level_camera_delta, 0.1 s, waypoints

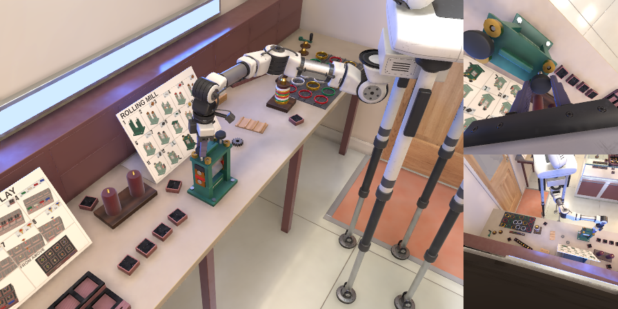R -100 880 1027, -10 99 -4, 26 -1 -97, 36. Base. Camera 1110, 0 66 75, 100 0 0

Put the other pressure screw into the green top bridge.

R500501499500500500510 B500500500
